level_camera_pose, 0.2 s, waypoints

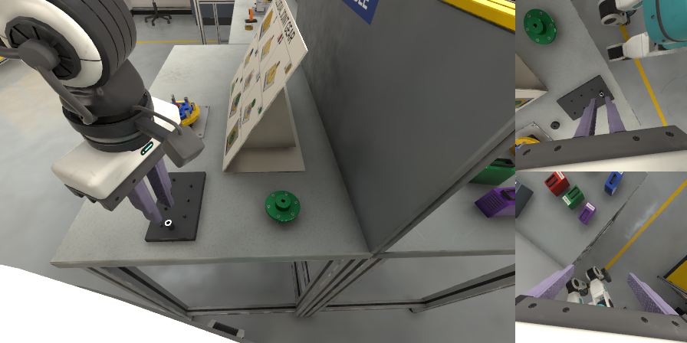R 391 157 63, 0 100 0, 57 0 -82, 128. L -159 306 186, -13 99 5, -36 0 -93, 21. Base. Head 15 49. Camera 386, 0 76 65, 100 0 0
R598539266500600500557500418128 L460576296487599505464500407021 B500500500 E500500

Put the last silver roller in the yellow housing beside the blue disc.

L460581296487599505465500407021
